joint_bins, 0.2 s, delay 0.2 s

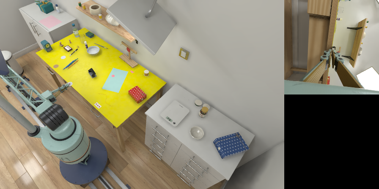R joints -60 78 126 95 -88 114, 553 239 1, 82 -57 0, 0 0 100, 3. Torso joints 76. Base. Camera -473 -660 1445, 58 7 -81, 14 -99 1

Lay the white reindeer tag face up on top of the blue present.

128 127 129 128 128 128 0 128 128 128 128
